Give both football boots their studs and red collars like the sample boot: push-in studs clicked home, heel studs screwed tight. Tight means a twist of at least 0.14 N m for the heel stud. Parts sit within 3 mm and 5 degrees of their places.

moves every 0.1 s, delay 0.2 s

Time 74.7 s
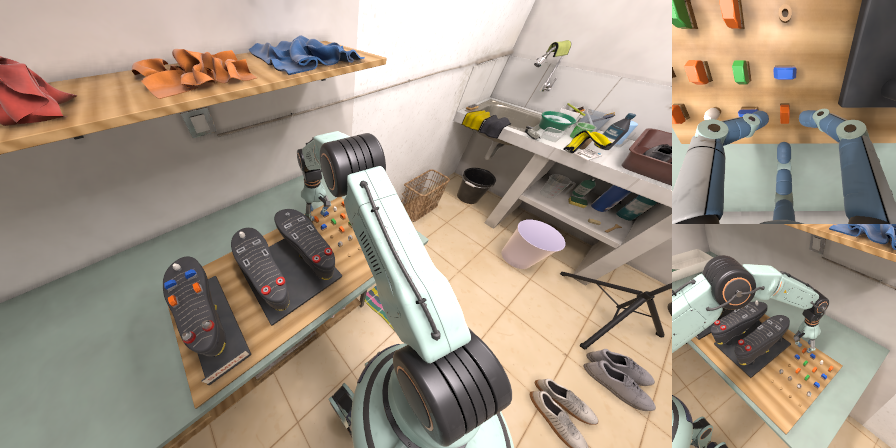C548 R480665413500600500401500489041t500471646i525514647m475514646e507561341

R500508500t500511500i490494500m509494500
R500515499
R500515499t500512500i489494500m510494500
R500513500t500502499i496498498m503499499
R500507500t500509496i488493494m511494495
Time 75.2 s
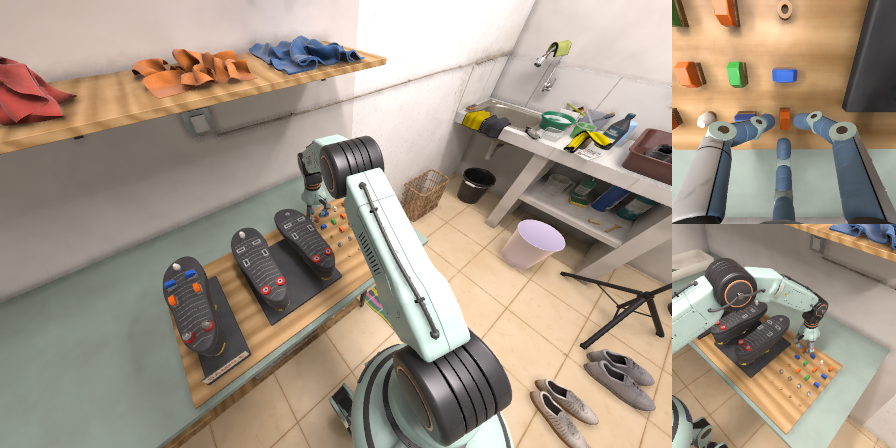C548 R480669413500600500401500489021t500482646i516509647m483509646e506563342

R500502500t500502499i497498498m503499499
Rt500509497i489493495m511494495
R500500500t500515493i481489488m519489489
Rt500519489i476486483m523487484
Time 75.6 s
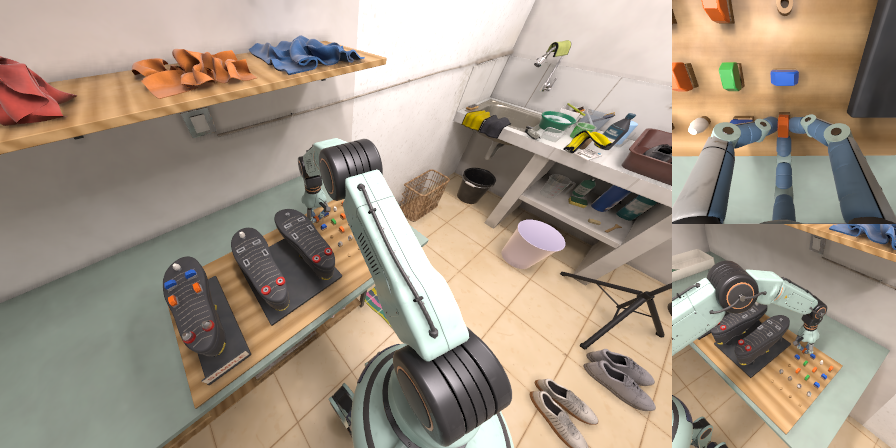C548 R480671413500600500401500489013t500485645i512507645m487507645e506564343

Rt500518490
Rm521488485
hold
R500498500i478486484
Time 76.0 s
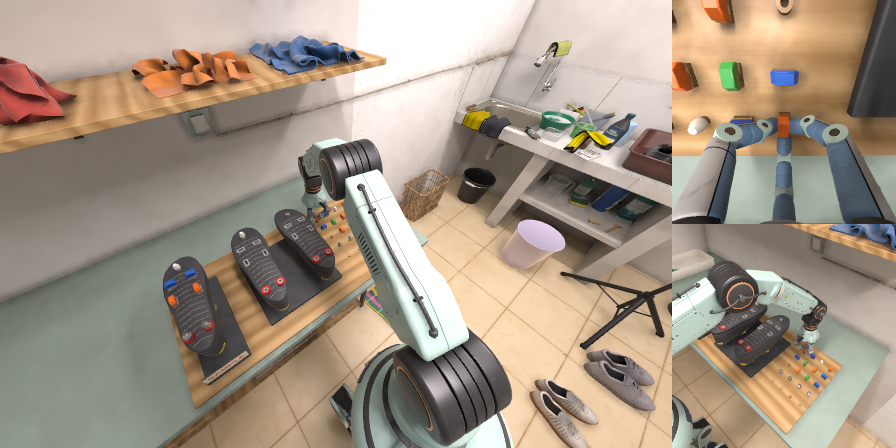C548 R480671413500600500401500489009t500487645i510506645m489506644e506564343

R500496500
R500492500
R500488500
R500482499
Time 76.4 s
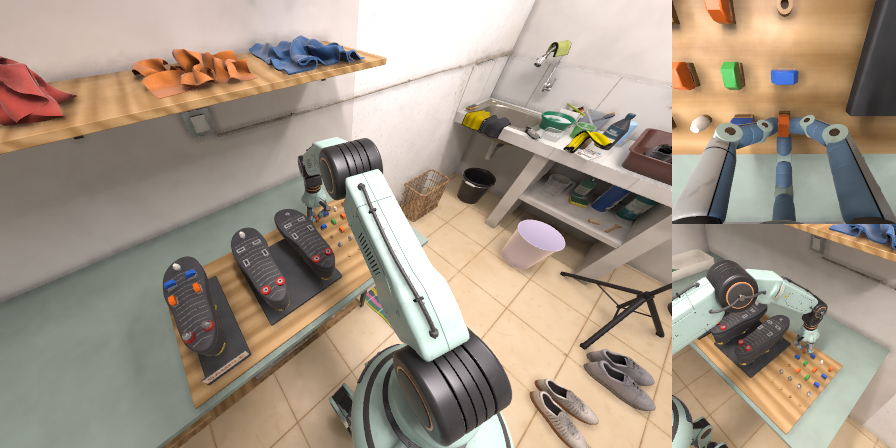C548 R480669413500600500401500489009t500487645i510506645m489506644e506563342

R499476499
R498466497
R496458493
R492451487499500499500
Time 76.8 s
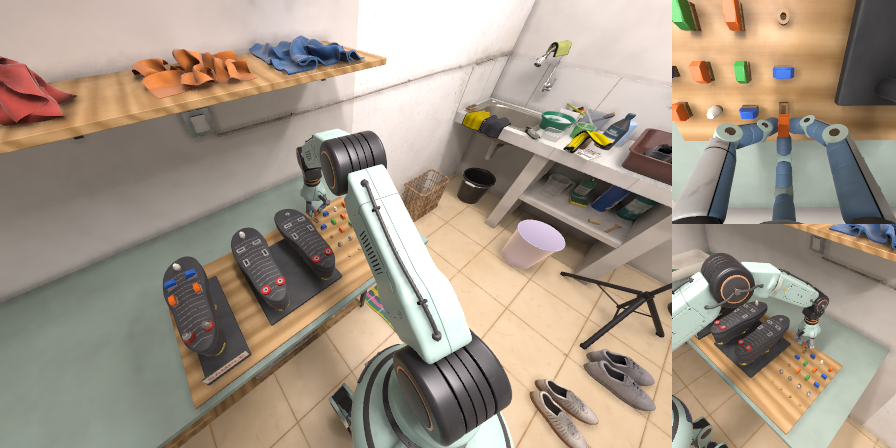C548 R480658412500600500401500489009t500487645i510506645m489506644e507557339

R489449480
R484453472
R479461465
R475469459499500499500
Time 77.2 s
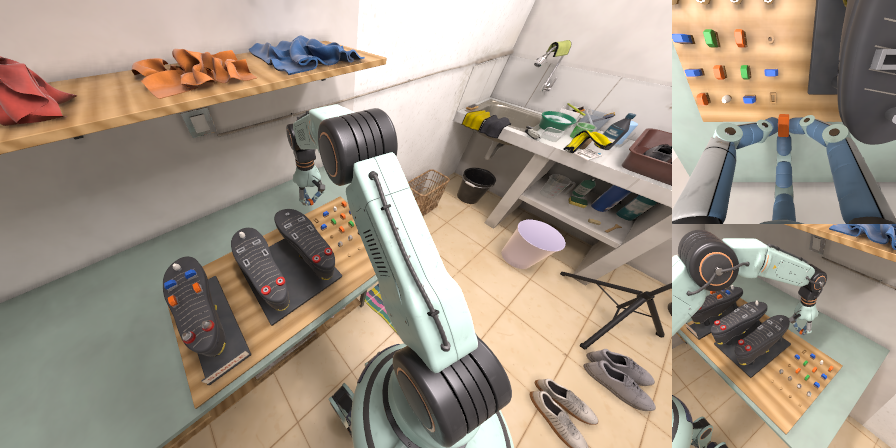C548 R475637404501600500401501489009t500487645i510506645m489506644e507543329

R473477454498500499500
R472486452
R470492450
R470497450
